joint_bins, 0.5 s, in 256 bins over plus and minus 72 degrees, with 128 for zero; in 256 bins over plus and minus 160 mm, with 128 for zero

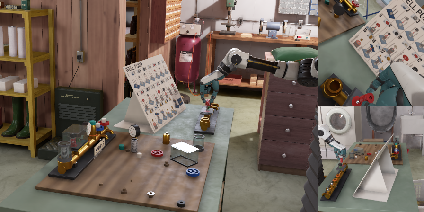R joints 11 57 87 60 -63 -6, 476 -547 1011, 0 -1 -100, 100 5 0, 5, tips 15 32 124, 16 61 126, 7 44 67, -10 41 60, -22 41 54. Torso joints 446. Base. Camera 558 1212 1482, 7 -96 -28, -100 -9 4

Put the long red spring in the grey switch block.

128 125 126 126 129 126 0 128 128 128 128 128 128 128 128 128 128 128 128 128 128 128 128 128 128 128
